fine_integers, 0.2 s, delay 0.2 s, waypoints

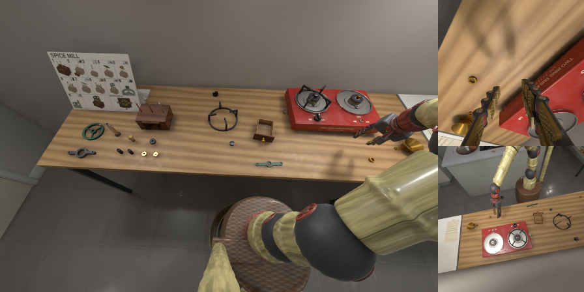R 442 -458 124, 29 -20 -94, 74 67 8, 44. Base. Camera 39 190 736, 47 3 -88, 5 -100 0
44231,-45790,12412,11443,25429,-926,4385,0,0,0

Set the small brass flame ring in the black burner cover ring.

39417,-53726,9412,13200,24627,-1383,4384,18,50,0
